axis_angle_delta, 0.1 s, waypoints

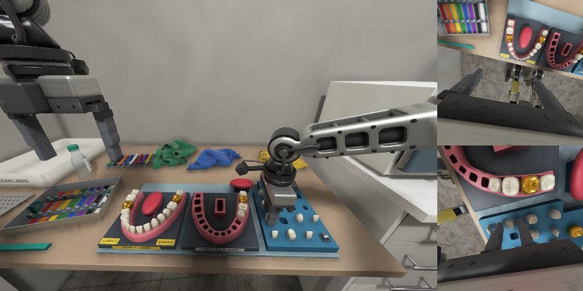R 408 -133 56, 0 0 -100, 100 -3 0, 31. L 353 244 273, 0 0 -100, 0 -100 0, 110. Base. Camera 132 1 394, 90 1 -43, 1 -100 0

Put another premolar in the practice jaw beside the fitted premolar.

right position: 0.0 0.0 -1.0; rotation: 0.53 -0.75 -0.41 0.1
left position: 0.0 -0.1 0.0
base: 0.1 0.0 0.0
